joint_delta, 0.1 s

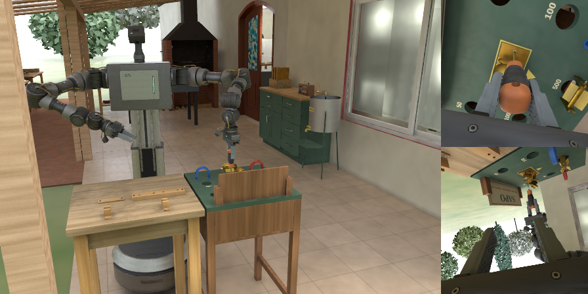R joints 83 42 -121 127 6 -14 -111, 435 -35 273, 24 88 -42, -96 26 0, 51. L joints 93 56 -114 90 -68 2 49, 503 470 176, 0 0 -100, -96 -27 0, 32. Torso joints 880. Base. Camera 2307 184 747, -95 12 -28, 13 99 -1

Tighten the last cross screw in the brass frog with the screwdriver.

R504498501499497500506500 L511494472499517508194468 T498 B500500500
